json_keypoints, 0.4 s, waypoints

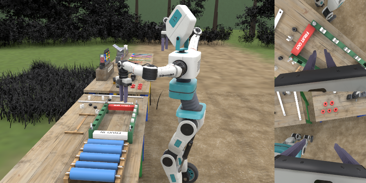R 310 -403 427, 0 0 -100, 0 -100 0, 128. L 393 363 144, -1 0 -100, -88 47 1, 34. Base. Camera -284 1879 721, 34 -89 -29, -93 -36 1
{"right": {"points": [309.9, -402.7, 547.0, 309.9, -328.8, 427.0, 310.0, -476.8, 427.1]}, "left": {"points": [394.2, 362.3, 264.1, 369.6, 375.4, 144.3, 417.3, 349.7, 144.0]}, "base": [0.0, 0.0, 0.000]}

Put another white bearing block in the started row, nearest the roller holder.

{"right": {"points": [309.9, -402.9, 547.1, 309.9, -328.9, 427.1, 310.0, -476.9, 427.1]}, "left": {"points": [483.4, 251.3, 258.6, 468.4, 273.3, 138.5, 498.1, 228.0, 138.7]}}
